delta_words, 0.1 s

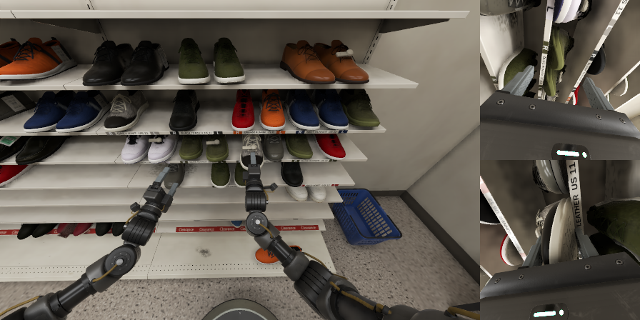R 57 488 542, 0 -11 99, 1 99 11, 55. L -278 488 430, 19 -9 98, -2 -100 -9, 94. Base. Head 0 42. Camera 1375, 0 67 74, 100 0 0

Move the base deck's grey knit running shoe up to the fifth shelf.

R down 1 away 11 open 40 L right 0 tipaway 0 B500500500 E500500
